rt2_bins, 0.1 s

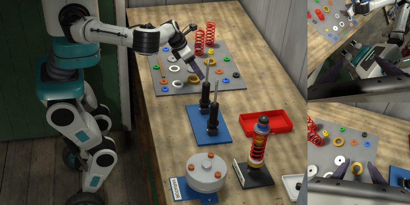R 535 -191 61, 50 5 -86, 10 -99 0, 71. L 276 92 466, -28 -31 -91, -51 -76 42, 128. Base. Camera 76 -1685 1124, 14 77 -62, 98 -18 -1

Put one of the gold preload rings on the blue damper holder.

0 125 128 128 128 128 129 115 128 128 128 128 128 128 0 128 128 128
